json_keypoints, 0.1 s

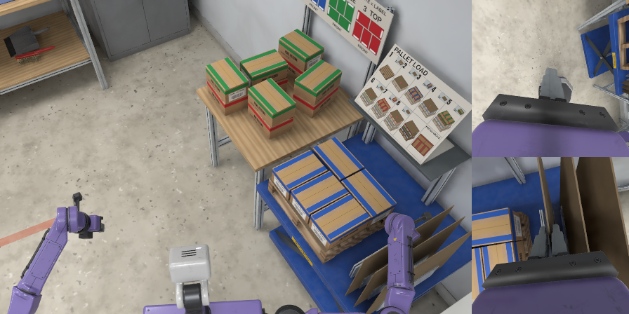R 425 -756 231, 26 -51 -82, -89 -46 0, 12. L 446 363 353, 34 -18 -92, -6 -98 17, 0. Base. Camera -283 -94 1705, 60 -2 -80, -5 -100 -2
{"right": {"points": [393.8, -694.5, 329.5, 439.8, -748.3, 231.2, 411.0, -763.1, 231.2]}, "left": {"points": [405.8, 385.0, 464.2, 445.8, 353.1, 355.2, 447.0, 372.7, 351.7]}, "base": [0.0, 0.0, 0.000]}

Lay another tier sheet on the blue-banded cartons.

{"right": {"points": [393.7, -694.6, 329.3, 439.8, -748.4, 231.1, 411.0, -763.2, 231.0]}, "left": {"points": [405.6, 385.1, 464.4, 445.6, 352.9, 355.5, 446.8, 373.0, 351.9]}}
